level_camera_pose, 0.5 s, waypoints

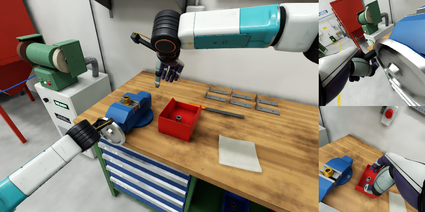R 8 259 513, -23 97 11, 44 0 90, 45, tips 15 17 122, 21 78 123, 4 78 123, -12 78 120, -27 80 107. L -270 494 453, 8 94 33, 75 16 -64, 0, tips 36 -64 102, 19 -32 74, 6 -29 74, -8 -26 69, -19 -28 64. Camera 1446, 0 59 81, 100 0 0
R502565378477597511544500590045t500500500i500500500m500500500r500500500l500500500 L432624363508594533575516436000t500500500i500500500m500500500r500500500l500500500

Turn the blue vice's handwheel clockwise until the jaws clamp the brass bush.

R502565378477597511544501590045i500501500l500499500 L437618362507594534574518435000t499499500i500503483r500500499l501499500
